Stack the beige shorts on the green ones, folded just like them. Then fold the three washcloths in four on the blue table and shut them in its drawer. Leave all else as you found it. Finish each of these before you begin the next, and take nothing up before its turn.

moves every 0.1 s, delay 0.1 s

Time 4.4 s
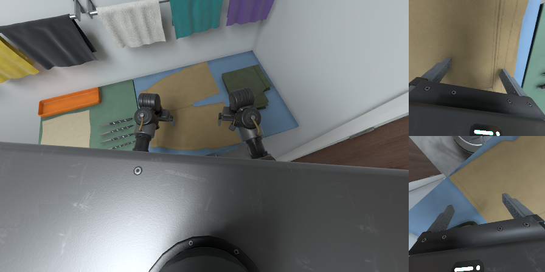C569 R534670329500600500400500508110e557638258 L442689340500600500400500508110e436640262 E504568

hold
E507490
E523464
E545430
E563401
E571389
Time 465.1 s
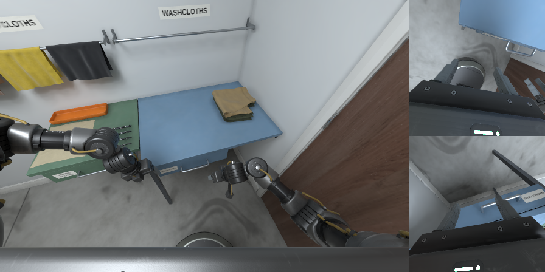C551 R518684331474590535406485469080e588637271 L436665322515597517593481530081e371568303 E500550

R510491496499500501500e511493507
R505497498
hold
hold
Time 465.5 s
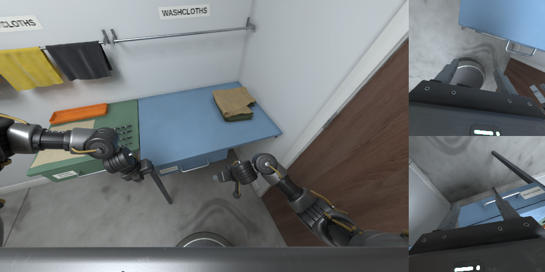C551 R523680329473590534406483470080e592635272 L436665321515597517593481530081e371568302 E500550

hold
hold
hold
hold
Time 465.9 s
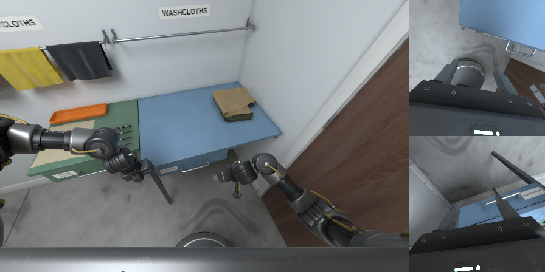C551 R523680329473590534406483470080e592635272 L436665321515597517593481530081e371568303 E500550

hold
hold
hold
hold
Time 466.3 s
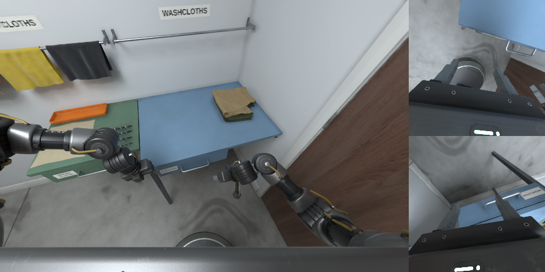C551 R523680329473590534406483470080e592635272 L436665321515597517593481530081e371568303 E500550

done
